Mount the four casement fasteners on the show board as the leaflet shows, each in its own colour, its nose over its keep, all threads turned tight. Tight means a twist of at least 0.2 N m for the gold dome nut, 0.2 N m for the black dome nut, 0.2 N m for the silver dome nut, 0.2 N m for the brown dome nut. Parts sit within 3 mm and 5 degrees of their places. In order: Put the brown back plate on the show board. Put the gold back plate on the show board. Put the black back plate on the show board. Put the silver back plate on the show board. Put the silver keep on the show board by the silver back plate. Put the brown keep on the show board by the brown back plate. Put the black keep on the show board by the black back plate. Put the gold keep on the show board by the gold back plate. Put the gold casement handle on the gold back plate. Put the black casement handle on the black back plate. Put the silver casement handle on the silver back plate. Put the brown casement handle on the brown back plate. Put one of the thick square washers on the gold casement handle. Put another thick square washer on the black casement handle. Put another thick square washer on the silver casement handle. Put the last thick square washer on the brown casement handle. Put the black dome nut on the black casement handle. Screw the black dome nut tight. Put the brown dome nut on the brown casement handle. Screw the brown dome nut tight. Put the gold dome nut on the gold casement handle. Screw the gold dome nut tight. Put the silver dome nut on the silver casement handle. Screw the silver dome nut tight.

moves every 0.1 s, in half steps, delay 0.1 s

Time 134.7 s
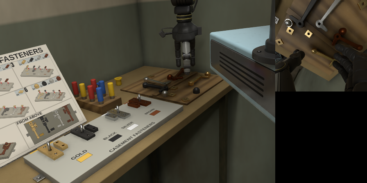C521 R548577516499600500509500600081t500441676i530546678m500545678r470546678e522430435

R504504498500474500500t500510500i500489500m500488500r500488500
R504504496500474500500t500510500i500489500m500488500r500488500e510496507
R506504498500476502500t500511500i500495500m500494500r500494500
R504506496500476502500t500512500i500495500m500495500r500494500
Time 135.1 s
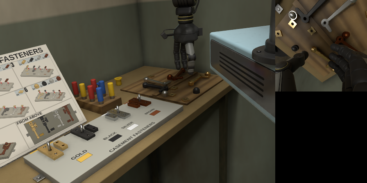C521 R550578515499600500490500600056t500452676i530532678m500531678r470532678e524429436

R504506496500474500500t500512500i500496500
R506506496500474500500t500512500
R506504498500474500500t500502499m500498499r500498499
R506504498500474500500t500505498i500496499m500497499r500497499e512496507
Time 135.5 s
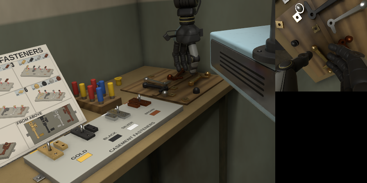C521 R550580515498600500472500596039t500465676i530528678m500528678r470528678e527428438

R506504496500474502500t500503500i500499500m500500499r500500499
R504506496500476502500t500502500i500499500m500499500r500499500
R506504498500476500500t500505499i500498500m500498500r500498500
R506504498500474500500t500509497i500495498m500495499r500495499
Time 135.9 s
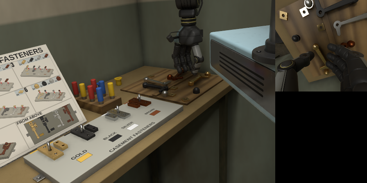C521 R551581514498600499456500590035t500468676i530526678m500526678r470526678e530427440

R504506496498474500500t500502500i500502500m500502500r500502500e510500507
R504506496498476500500m500503501r500503501
R504506498500476500500
R504504498500478502500
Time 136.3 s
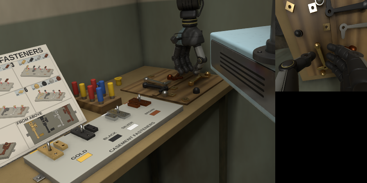C521 R552582514498600498440500580032t500471675i530527678m500527678r470527678e533426441

R506504498500478502500t500499501
R504502498500480500500
R502502498500482500500
R502502498500484500500
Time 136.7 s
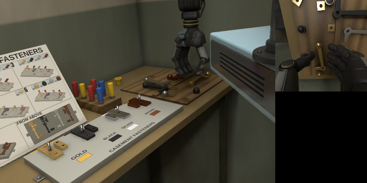C521 R553583513498600498429500570034t500470676i530528678m500527678r470527678e536425442

R504504498500486500500e502502504
R504502498500488500500
R502502498500488500500
R502502500500490500500
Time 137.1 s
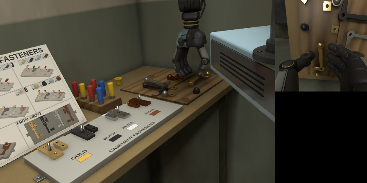C521 R554583513498600498422500563034t500470676i530528678m500527678r470527678e536425443

R502502500498492500500
R500502498498494500500
R500500498500494500500
hold
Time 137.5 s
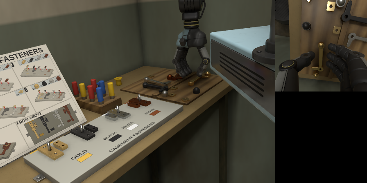C521 R554584513498600497419500558034t500470676i530528678m500527678r470527678e537425444

R500500500500496500500
hold
hold
hold
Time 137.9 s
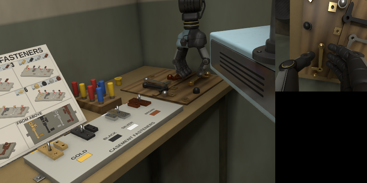C521 R554584513498600497417500556034t500470676i530528678m500527678r470527678e537425444

R502514500
R500530502
R500538502
R500532500
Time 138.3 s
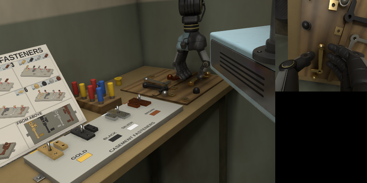C521 R554589513498600497417501556034t500470676i530528678m500527678r470527678e537428446

R500522498e497516510
R500514500e498510506
R500508500e498506504
Re500502502
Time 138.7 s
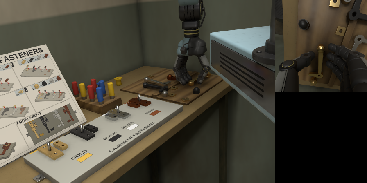C521 R554592513498600497417500556034t500470676i530528678m500527678r470527678e537430448

hold
Rt500502500i500499500m500498500r500499500
Rt500505500i500496500m500495500r500495500
Rt500505500m500495500
Rt500505500i500496500m500495500
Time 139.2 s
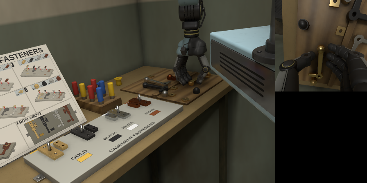C521 R554592513498600497417500556028t500473676i530526678m500524678r470525678e537430448

Rt500505500i500496500m500495500r500495500
Rt500505500i500496500m500495500
Rt500505500i500496500m500494500r500495500
Rt500505500i500496500m500494500r500495500
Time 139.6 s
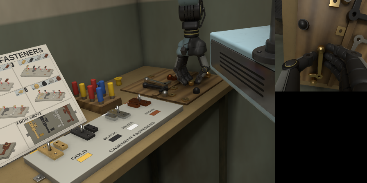C521 R554592513498600497417500556017t500478676i530521678m500518678r470520678e537430448

Rt500505500i500496500m500494500
Rt500500499i500496500m500500499r500496500
Rt500499499i500499500m500500499r500495500
Ri500501500
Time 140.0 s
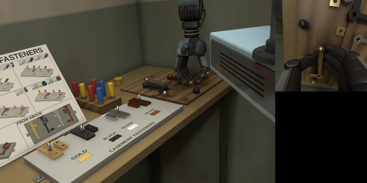C521 R554592513498600497417500556014t500479676i530517678m500517678r470515678e537430448

Rt500506498i500498499m500496499r500499499
Rt500515495i500493498m500492498r500496498
Rt500523491i500488496m500488496r500492496
Rt500524489i500487495m500487495r500489496
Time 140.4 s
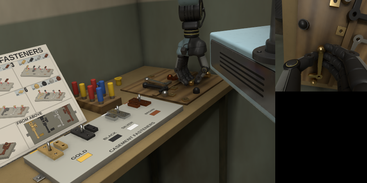C521 R554592513498600497417500556011t500481675i530517678m500516678r470514677e537430448

hold
R500498500t500522490m500486495
hold
R500494500
R500490500
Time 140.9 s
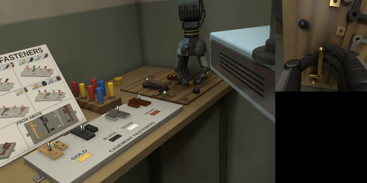C521 R554592513498600497417500556010t500482675i530517678m500516678r470514677e537430448

R500484500
R502480500
R502476500
R500472500
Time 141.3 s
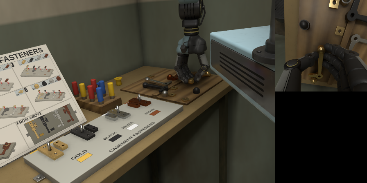C521 R554589513498600497417500556010t500482675i530516678m500516678r470515678e537428446

R498478500
R500486500
hold
R502496500
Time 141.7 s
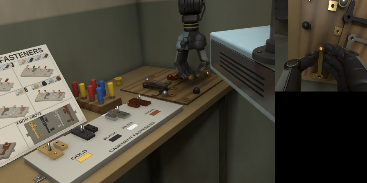C521 R554586513498600497417500556010t500482675i530516678m500516678r470515678e538426445

hold
hold
R495478492502494500500e495486484
R485458481502488500500
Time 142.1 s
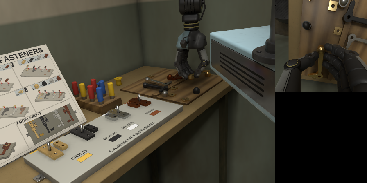C521 R554585512498600497417500555010t500482675i530516678m500516678r470515678e537425444

R465450458502482500500
R446460435502476498500
R427474413502470498500
R416484399504468500500e475456424
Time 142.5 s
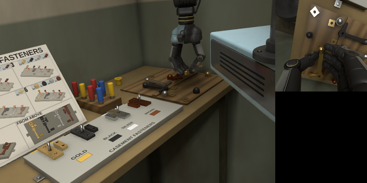C521 R544577501499600498409500541010t500482675i530516678m500516678r470514678e535415432

R412492392504466500500
R412496392502466500500
R414498393502466500500
R414498393502466500500e476476432
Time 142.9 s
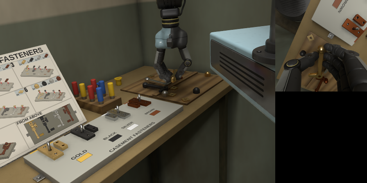C521 R526576479498600500402498518010t500482675i530516678m500516678r470514678e531408418

R413498390502466500500t500521490m500485493e472482430
R410498392502466500500e474484432
R412500392502466502500e478486435
R414498395502466502500e478488433
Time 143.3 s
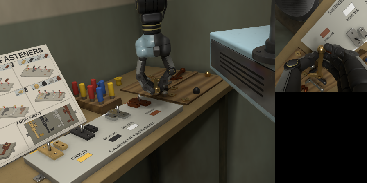C521 R508576457498600502400498494010t500482675i530516678m500515678r470514678e526404404

R412496392502466502500e478492433
R414498393502466502500e478494433
R414498393502464502500e478496433
R414498393502464502500e476500432
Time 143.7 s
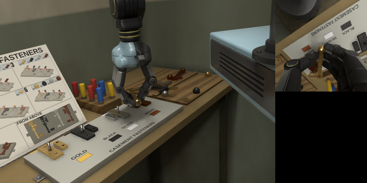C521 R491576435497600502405497470010t500482675i530516678m500515678r470514678e521403390

R412498392502466504500e478502431
R414498393502466504500
R414498393502466504500
R414498395502466502500
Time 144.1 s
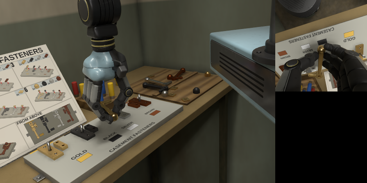C521 R473576413494600503415496447010t500482675i530516678m500515678r470514678e516404375

R420502399500468502500
R426502407500470504500
R437506424500474504500e481516457
R450510439502480504500e480518463
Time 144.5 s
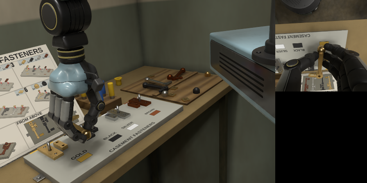C521 R458577394493600501428496430010t500482675i530516678m500515678r470514678e512407364

R465518456500486502500
R478518473500490502500
R491512489500494502500
R498506496
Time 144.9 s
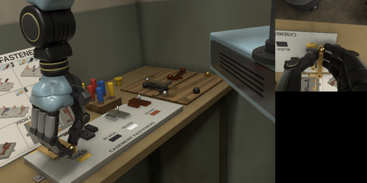C521 R452581387492600501434495425010t500482675i530516678m500515678r470514678e508411361

hold
Rt500520491m500485494r500488495
hold
hold
R500500500500498502500
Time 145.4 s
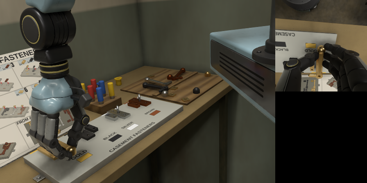C521 R452581387492600501434495425010t500482675i530516678m500515678r470514678e508411362

R500504500500496502500
R502508502
R502508502502498500500
R500508500
